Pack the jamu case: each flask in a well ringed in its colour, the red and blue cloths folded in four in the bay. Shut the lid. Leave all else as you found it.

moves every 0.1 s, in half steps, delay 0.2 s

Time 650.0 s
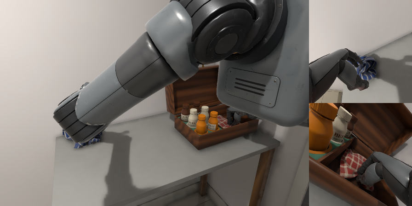C524 R590624463493599516462483591000t514536624i524549625m506553627r487547621e644561357 L422611444500600500562500421056t517489623i527417625m506417624r484417621e460545339

R500498500t506531486i499488494m500492494r499508501
Rt504504497i501509500m500510498r498517501
R500498498t503483500i502525501m500520499r498526501
R500496498t503477500i502526499m500518499r498520500
Rt501478501i502521499m500517499r499510499
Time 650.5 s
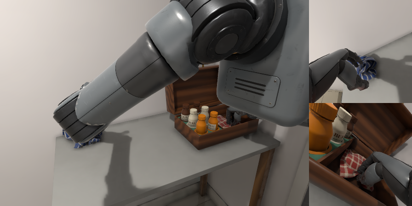C524 R590624463493599516462483591008t516536623i525559625m506562625r486563622e644561357 L422611444500600500562500421056t517489623i527417625m506417624r484417621e460545339

R500492498496500496500t500491500i501508499m500508499r499506499
R502484496493500491500i500501500
R502478494493500487500
R500476494491500485500
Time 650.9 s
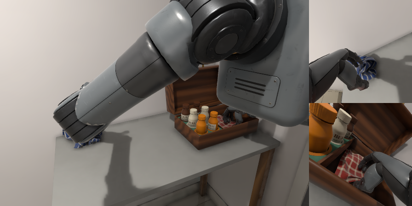C524 R590622462496599513461487591045t517516624i526578624m506578624r485576621e645561358 L422611444500600500562500421056t517489623i527417625m506417624r484417621e460545339

R500474498489502485500m500499500
R498476502489502487500
R490486521493500491500
R483498539496500494500
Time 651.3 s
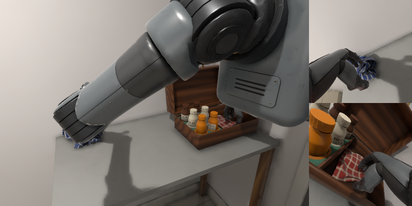C524 R591617461506600507461496592044t517516624i526577624m506577624r485577621e645562360 L422611444500600500562500421056t517489623i527417625m506417624r484417621e460545339

R485522533
R493542517
R498546504
R500540500
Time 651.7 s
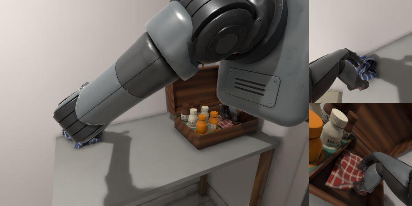C524 R588621468510599504461500592044t517516624i526577624m506577624r485577621e642566369 L422611444500600500562500421056t517489623i527417625m506417624r484417621e460545339

R500524500
R500504500
R498484500500500498500
R492462499502500494500
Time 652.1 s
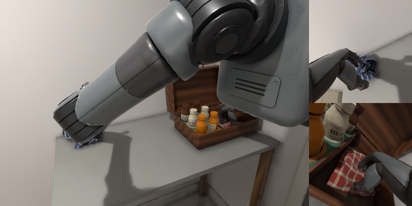C524 R588626468510599504461500592044t517516624i526576624m506577624r485577621e641567369 L422611444500600500562500421056t517489623i527417625m506417624r484417621e460545339

R486434501505500490500
R484414501505500488500
R482402503505500486500
R480400502505500486500e491510535
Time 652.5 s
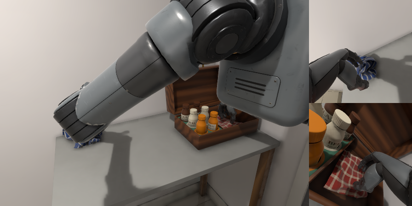C524 R586613468516598507461500592044t517516624i526577624m506577624r485577621e640567370 L422611444500600500562500421056t517489623i527417625m506417624r484417621e460545339

R480402502505500486500
R482408503505500488500
R486428503503500490500
R490452501501500492500
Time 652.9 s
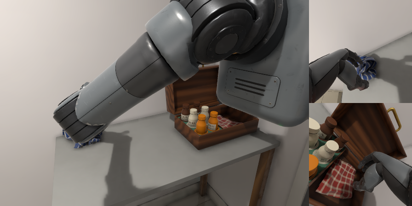C524 R582591468525596511461499592044t517516624i526577624m506577624r485577621e637570377 L422611444500600500562500421056t517489623i527417625m506417624r484417621e460545339

R496476500
hold
R500500500
R500500500
